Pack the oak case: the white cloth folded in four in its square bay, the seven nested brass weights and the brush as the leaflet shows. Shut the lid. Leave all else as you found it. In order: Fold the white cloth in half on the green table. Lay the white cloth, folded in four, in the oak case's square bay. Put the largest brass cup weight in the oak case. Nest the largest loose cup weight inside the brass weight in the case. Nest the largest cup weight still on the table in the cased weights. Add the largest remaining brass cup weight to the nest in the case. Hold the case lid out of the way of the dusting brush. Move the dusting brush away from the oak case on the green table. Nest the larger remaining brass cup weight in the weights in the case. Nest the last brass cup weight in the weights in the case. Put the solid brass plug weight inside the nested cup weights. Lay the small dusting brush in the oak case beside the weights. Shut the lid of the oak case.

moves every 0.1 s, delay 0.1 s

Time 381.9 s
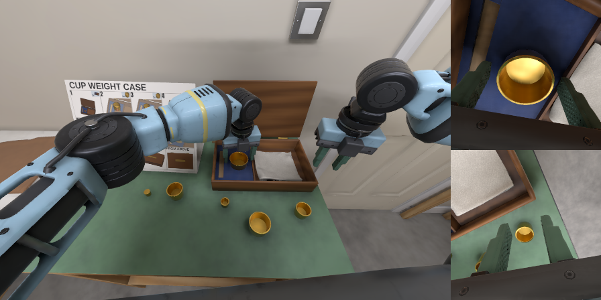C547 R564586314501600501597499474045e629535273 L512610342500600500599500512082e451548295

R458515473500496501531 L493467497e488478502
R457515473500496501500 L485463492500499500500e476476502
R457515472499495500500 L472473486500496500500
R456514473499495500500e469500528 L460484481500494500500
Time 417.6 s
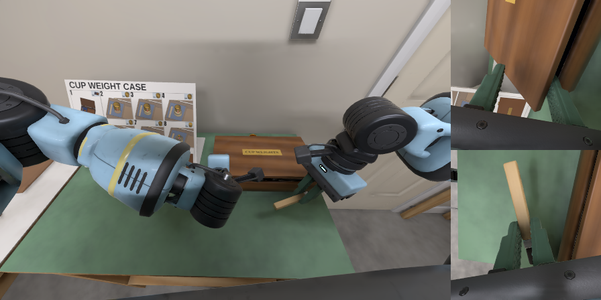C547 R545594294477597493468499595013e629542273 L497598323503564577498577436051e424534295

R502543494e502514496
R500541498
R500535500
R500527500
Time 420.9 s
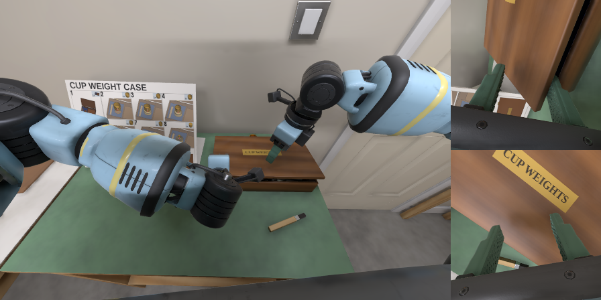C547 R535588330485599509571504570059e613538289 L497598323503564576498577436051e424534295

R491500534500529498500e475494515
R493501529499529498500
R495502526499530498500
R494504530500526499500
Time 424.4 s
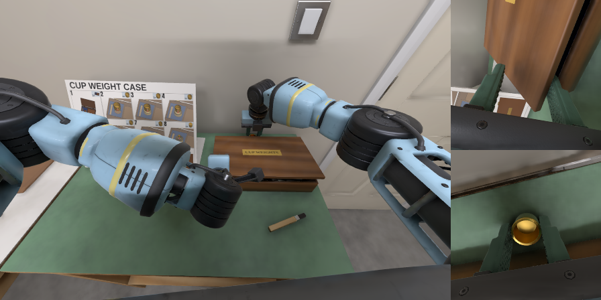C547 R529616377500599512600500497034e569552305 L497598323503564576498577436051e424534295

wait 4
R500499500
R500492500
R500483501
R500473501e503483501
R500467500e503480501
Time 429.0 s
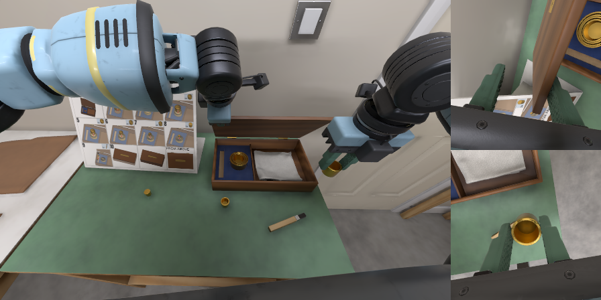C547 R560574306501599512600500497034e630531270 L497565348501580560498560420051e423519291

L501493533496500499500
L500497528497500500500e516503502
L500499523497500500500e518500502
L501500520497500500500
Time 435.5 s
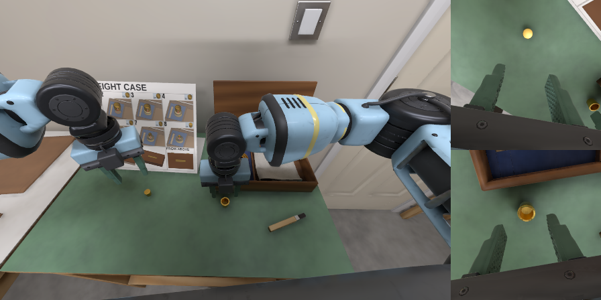C547 R499605305500600500600500505051e576543305 L441586308500600500591499542050e374533267

R500520501
R500522500
R500519501
R500517501
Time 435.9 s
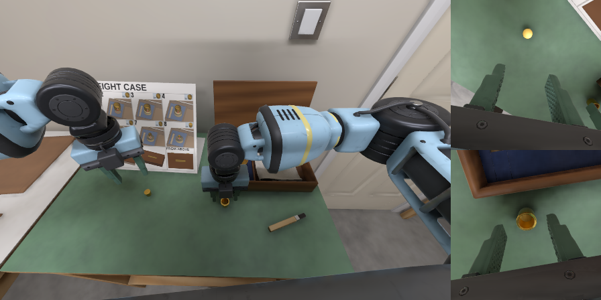C547 R499612305500600500600500505051e575546305 L441586308500600500591499542050e374533267

R501515500
R500509500
hold
hold
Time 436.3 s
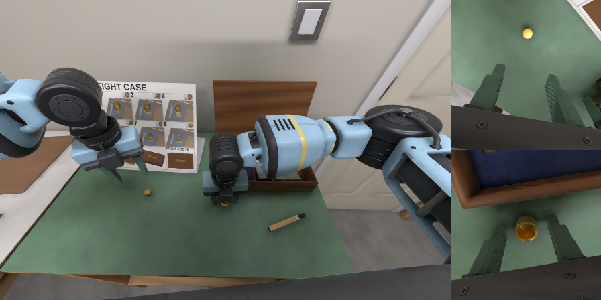C547 R499617305500600500600500505051e575550305 L441586308500600500591499542050e374533267

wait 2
R500500500500500500460
R500500500500500500460
R500500500500500500460
R500500500500500500467
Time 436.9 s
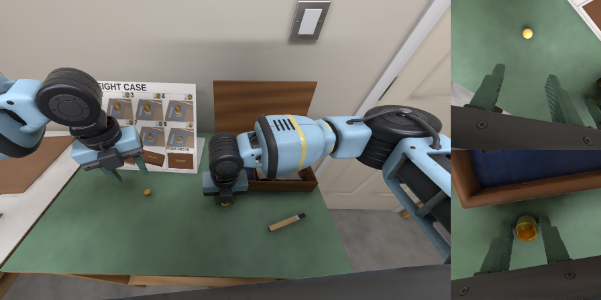C547 R499617305500600500600500505027e575550305 L441586308500600500591499542050e374533267

hold
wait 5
R500498500
R500489500
R500478500
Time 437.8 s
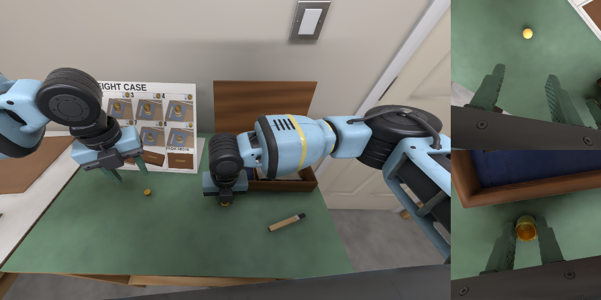C547 R499616305500600500600500505026e575550305 L441586308500600500591499542050e374533267

R501467502e502479501
R503461507e503475500
R508468522
R512481537
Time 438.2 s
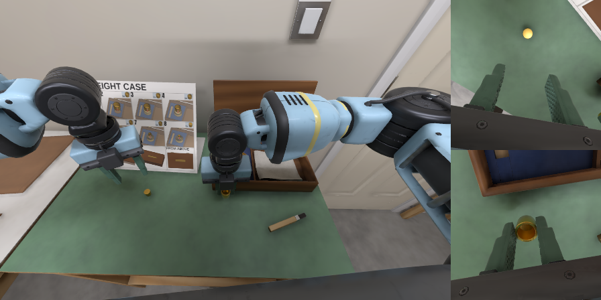C547 R500602308500600500600500505026e576542305 L441586308500600501591499542050e374533267

R516493545
R516498548
R516501547500500499500
R515501544e499499500
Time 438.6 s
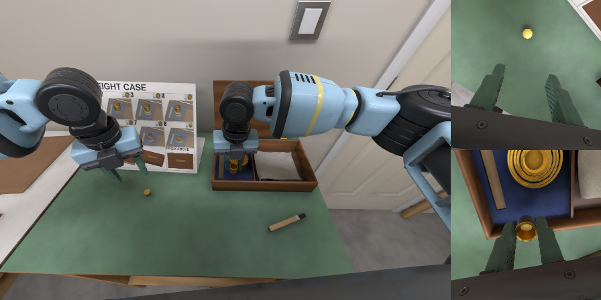C547 R507599327500600499600500505026e580541304 L441586308500600500591499542050e374533267

R512501536e496498501
R509500527e496499501
R505500515
hold
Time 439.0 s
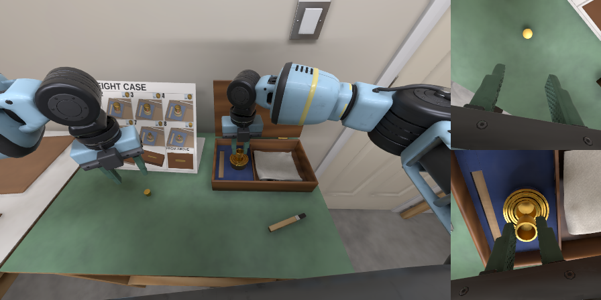C547 R512599341500600499600500505026e579540304 L441586308500600500591499542050e374533267

hold
hold
hold
hold
R500511500
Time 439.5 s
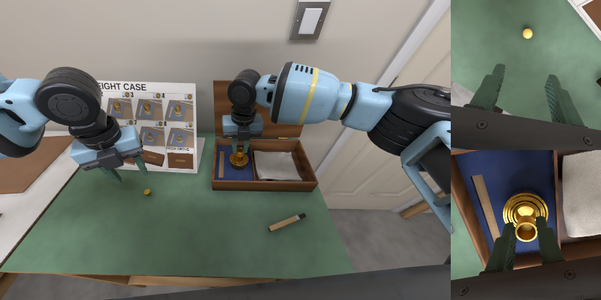C547 R512599342500600500600500505026e578540304 L441586308500600501591499542050e374533267

R499522500
R499523500
R500515500
R500508500
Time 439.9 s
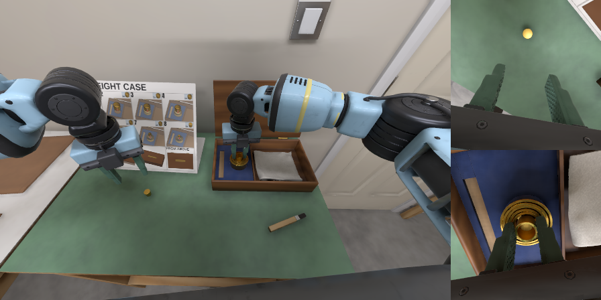C547 R512607342501600500600500505026e578544305 L441586308500600500591499542050e374533267

R500502500
hold
hold
R500500500500500500517 L498511504499501500493
R500499500 L495524508499502500500
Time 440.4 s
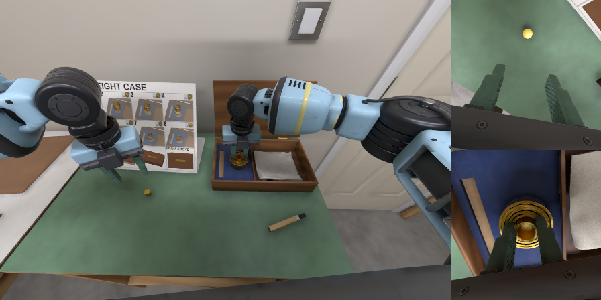C547 R512608342500600500600500505026e578545305 L441586308500600501591499542050e374533267

R500490500 L493533511500504500500e499512501
R500479499500501500500 L492536512500505500500
R504473493500503500500 L493531510500504500500
R508475484500507500500e515483496 L495524508500503500500
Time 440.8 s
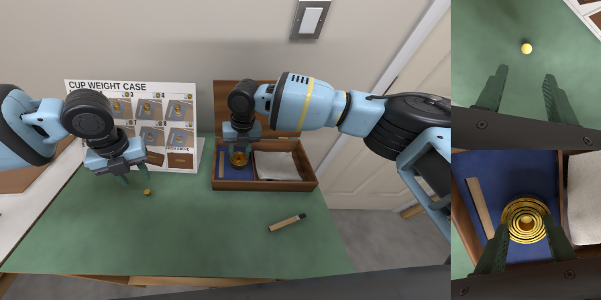C547 R512603341500600500600500504043e579543304 L438599312500600499593500537043e375538268

R512486475500516500500 L497512505
R516498467500525500500 L499504502
R519505462500528500500
R521505459500529500500
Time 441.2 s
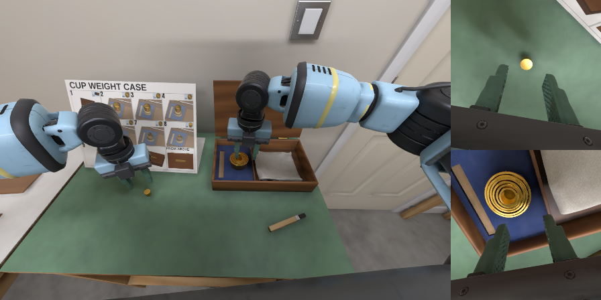C547 R516597331500600500598500482043e587539302 L437605314500600499594500534043e375541269

R521505457499529501500e529500488
R521504457499529501500e528499487
R521504457499529500500e525500487
R520504457500529500500e523501487
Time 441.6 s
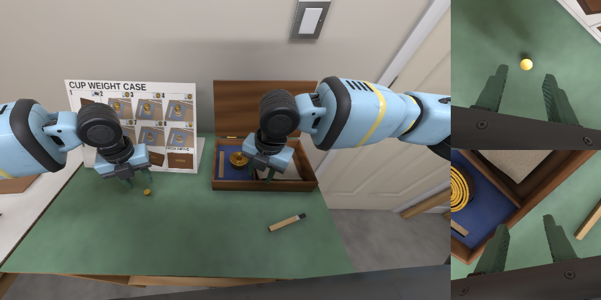C547 R525599313500600500581501442043e600539297 L437605314500600499594500534043e375541269

R520505458500528500500e523502486
R520504460499527500500e522503486
R516503467499523500500e516502489
R512504476499517500500e513502491
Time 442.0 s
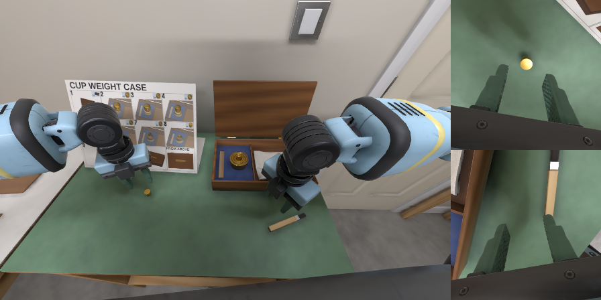C547 R534601295500600501551501414043e611540291 L437605314500600500594500534043e375541269

R506501487500509500500 L500499500
hold
hold
R500500501
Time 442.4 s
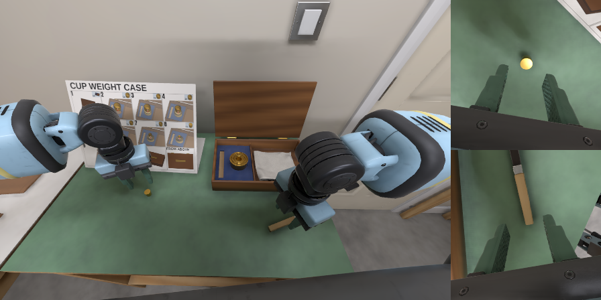C547 R537602288500600501536501407043e614541289 L437606314500600499594500534043e375541269

hold
hold
L500510500
L501520500
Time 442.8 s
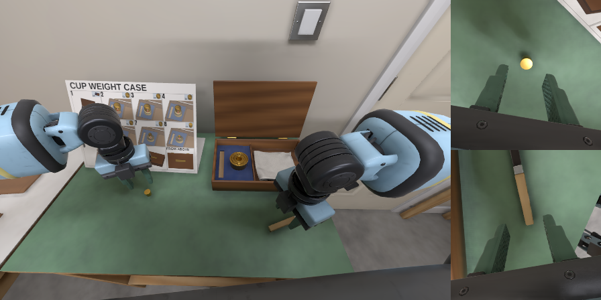C547 R537602288500600501536501407043e614541289 L437606314500600500594500534043e375541269

L501522500
L500519500
L500517500
L500515500
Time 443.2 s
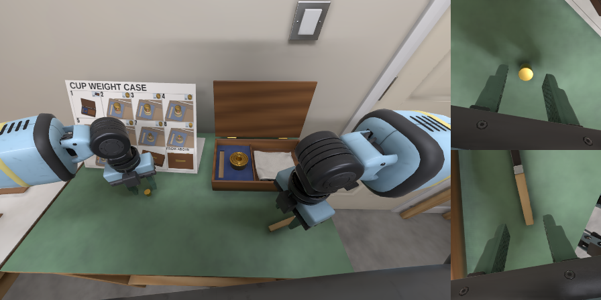C547 R537602288500600501536500407043e614541289 L437615314500600499594500534043e375545269

L500509500
hold
hold
L500500500500500500460
L500500500500500500460
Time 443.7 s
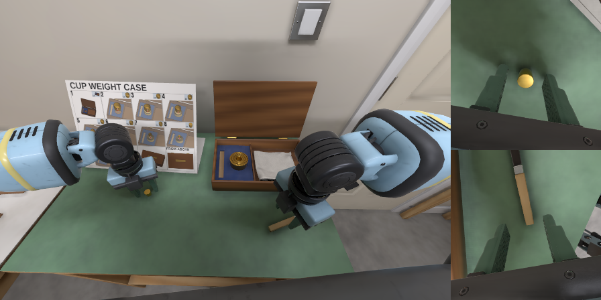C547 R537602288500600501536501407043e614541289 L437618314500600499594500534043e376547270

L500500500500500500463
hold
hold
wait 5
L500498500
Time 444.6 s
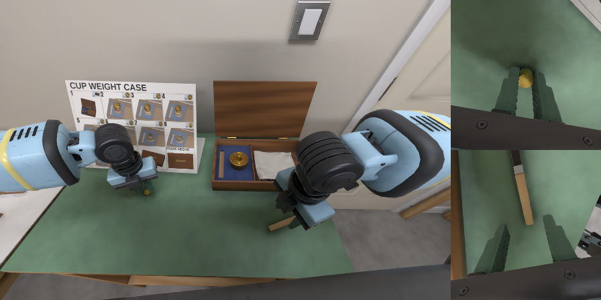C547 R537602288500600501536500407043e614541289 L437618314500600499594500534017e376547270

L500488500
L501475500
L505463501e501481502
L512458504e508478508
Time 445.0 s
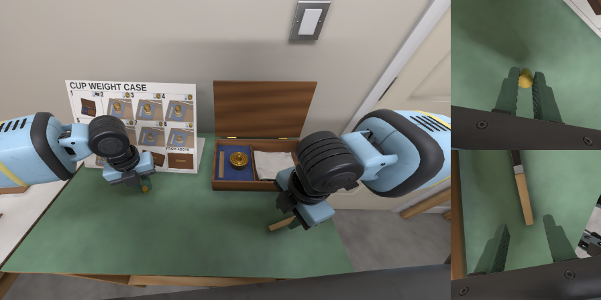C547 R537602288500600501536500407043e614541289 L438611314501600500594500534017e375545269

L528469510
L543485517500501500500
L550498519500502501500
L551499520e542498530
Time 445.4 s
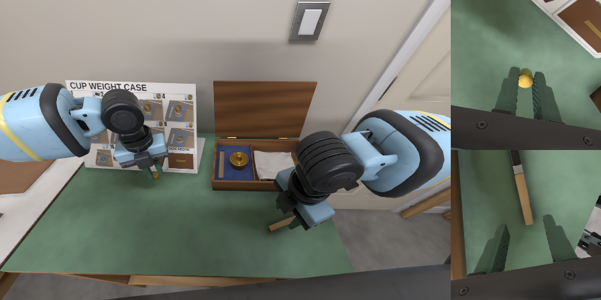C547 R537602288500600500536500407043e614541289 L452600319500600499594500533017e384539277

L551500519501501500500e546498528
L551500519e546501524
L551501519501501499500e548502521
L551501520501502499500e549502517
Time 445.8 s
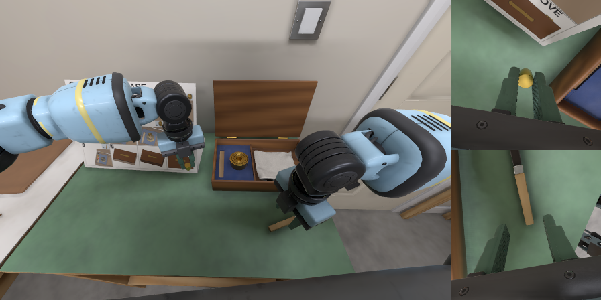C547 R537601288500600501536501407043e614540288 L474600327499600500595501532017e404538289

L551501520e552503514
L551500519500501500500e556503511
L550501519500501500500e556503506
L548501518501501500500
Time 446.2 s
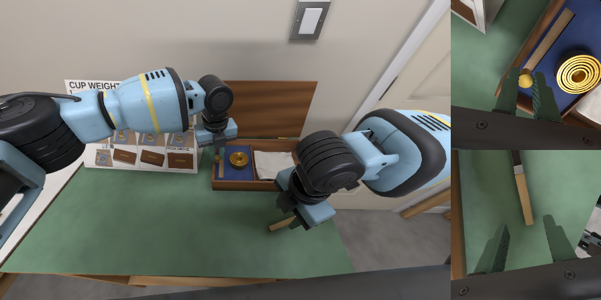C547 R537601288500600500536500407043e614540288 L496600335500600499595501530017e427539296

L540501515501501500500
L530500512501501500500
L515500507
hold
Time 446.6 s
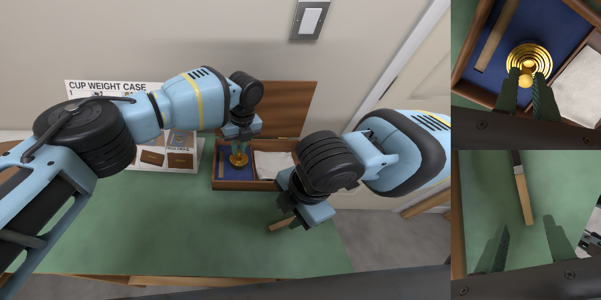C547 R537601288500600501536500407043e614540288 L512600341499600500596501529017e449541295

L500500501
L500500500
L500502500
L499510501
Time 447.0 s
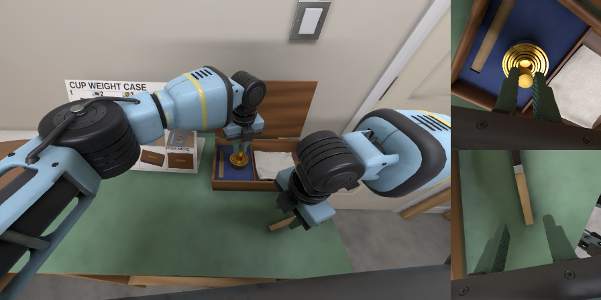C547 R537601288500600501536501407043e614540288 L512600341499600500596500529017e451541295

L499518502
L500519501
L500514501
L500507500
